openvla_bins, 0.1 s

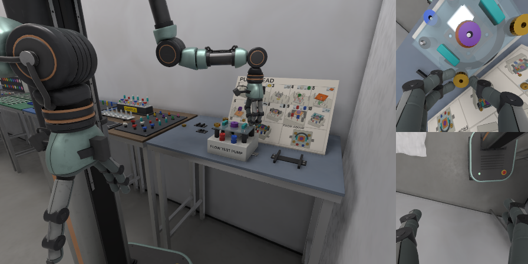R -168 129 337, 1 94 35, 23 -35 91, 126, tips 0 -75 146, 12 74 147, -12 74 147. L 212 -45 823, 2 93 36, -19 -35 92, 20, tips 0 19 145, 12 -18 146, -12 -18 146. Base. Camera 374, -2 -94 -35

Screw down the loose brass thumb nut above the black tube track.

128 128 128 128 128 128 255 128 128 128 128 128 128 128 128 128 128 128 127 128 88 113 46 128 128 128 128 128 128 128 128 128 128 128 128
